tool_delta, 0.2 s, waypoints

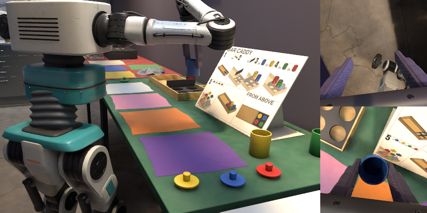R 143 168 1190, 16 98 13, 61 0 -79, 54. L -622 135 1457, 0 100 -1, 98 0 21, 90. Base. Camera 361, 0 29 96, 100 -1 0

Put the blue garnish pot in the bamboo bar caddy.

R530467512503500489495 L500500500500500500500 B500500500
